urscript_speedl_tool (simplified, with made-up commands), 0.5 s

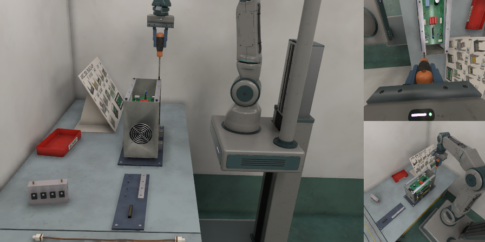R -81 233 1433, 0 100 0, -100 0 -4, 31. Base. Camera 639, 2 38 93, 100 -6 0

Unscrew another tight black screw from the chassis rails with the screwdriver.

speedl(in_tool([0.002, 0.000, -0.018, 0.00, -0.01, 0.00]), a=5)
rq_move(205)
set_base([0.000, 0.000, 0.000])
